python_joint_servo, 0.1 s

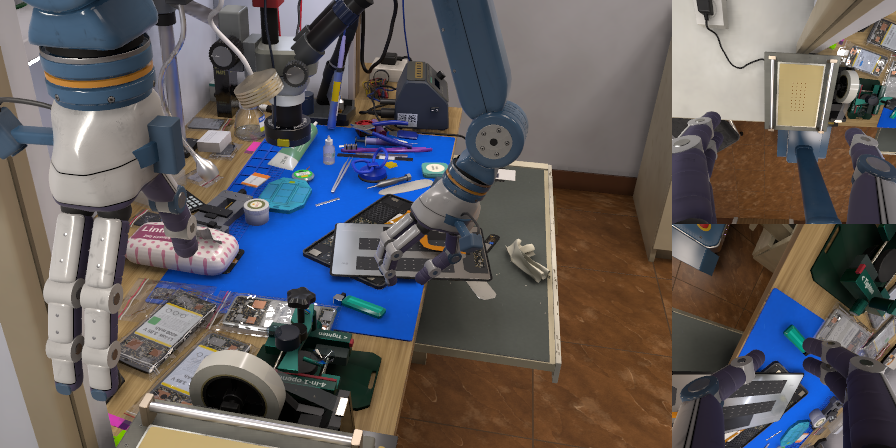R joints 108 13 128 -7 46 -41, 418 -244 832, 42 6 -91, 75 54 38, 40, tips 0 -29 145, 12 28 147, -12 28 147. L joints 148 0 100 0 -47 90, 546 225 1114, 0 0 -100, 0 -100 0, 126, tips 0 75 145, 12 -74 147, -12 -74 147. Torso joints 827. Camera 330 581 1413, 19 -83 -52, -97 -22 0
right.servo_j([1.883, 0.228, 2.239, -0.129, 0.796, -0.709])
right.gripper.move(0.040)
right.move_thumb(0.000, -0.029, 0.145)
right.move_index(0.012, 0.028, 0.147)
right.move_middle(-0.012, 0.028, 0.147)
left.servo_j([2.591, -0.001, 1.751, 0.000, -0.823, 1.570])
left.gripper.move(0.126)
left.move_thumb(0.000, 0.075, 0.145)
left.move_index(0.012, -0.074, 0.147)
left.move_middle(-0.012, -0.074, 0.147)
torso.move(0.827)

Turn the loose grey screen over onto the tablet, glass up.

right.servo_j([1.824, 0.151, 2.258, 0.002, 0.932, -0.983])
left.servo_j([2.590, 0.000, 1.750, 0.000, -0.824, 1.570])
